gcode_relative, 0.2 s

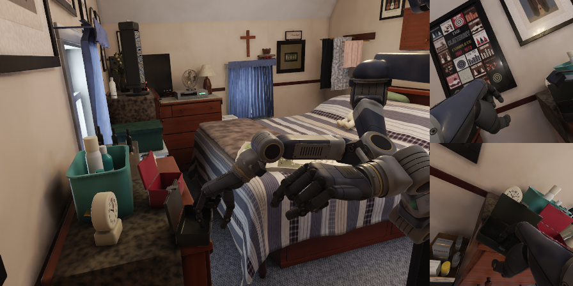R 705 -21 956, 20 11 -97, 94 -32 15, 37, tips 15 21 124, 24 73 125, 6 73 125, -10 40 66, -21 39 59. L 627 198 1100, 71 -23 -66, -69 -12 -71, 18, tips 15 -24 124, 15 -70 125, 6 -44 74, -10 -40 66, -22 -39 60. Camera 859 604 1365, -25 -92 -29, -96 28 -5

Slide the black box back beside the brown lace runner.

T1 G91 G1 X0.0 Y0.0 Z0.0 A0.0 B0.0 C0.0 S32.5
T1 M100 (thumb) -0.1 5.3 0.0
T1 M100 (index) -0.1 -4.2 0.0
T1 M100 (middle) 0.0 -4.2 0.0
T2 G91 G1 X0.0 Y0.0 Z0.0 A0.0 B0.0 C0.0 S17.3
